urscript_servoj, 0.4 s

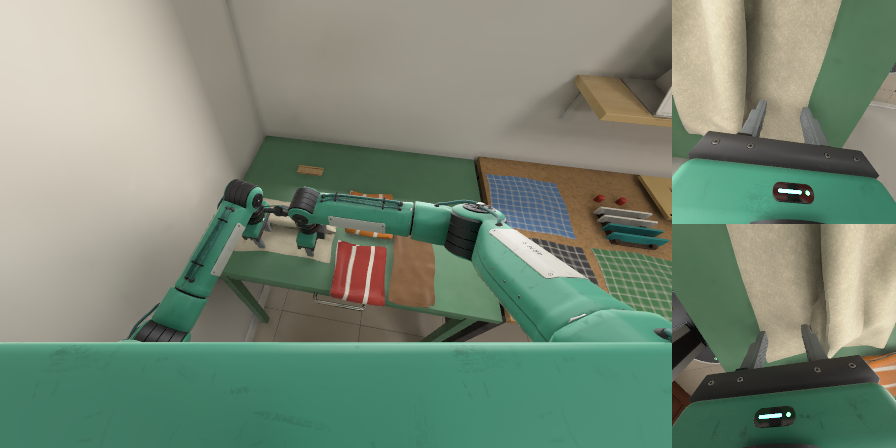R joints 58 7 -88 81 55 -83 -4, 532 73 807, 6 -1 -100, 98 -18 6, 50. L joints 19 18 -21 96 23 -104 -78, 561 228 808, 5 -1 -100, -98 18 -5, 50. Torso joints 725. Base. Head 0 55. Camera 128 1 1505, 57 0 -82, 0 -100 0
servoj([1.0038, 0.1143, -1.5349, 1.4075, 0.9544, -1.4466, -0.0624]) # right
rq_move(140) # right
servoj([0.3357, 0.3068, -0.3739, 1.6673, 0.4050, -1.8125, -1.3531]) # left
rq_move(138) # left
set_torso([0.725])
set_base([0.000, 0.000, 0.0000])
set_head([0.0002, 0.9610])

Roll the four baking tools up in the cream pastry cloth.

servoj([0.9945, 0.1060, -1.5353, 1.3804, 0.9618, -1.4393, -0.0785]) # right
servoj([0.3379, 0.3046, -0.3830, 1.6437, 0.3996, -1.8018, -1.3550]) # left
set_base([0.000, 0.000, 0.0001])
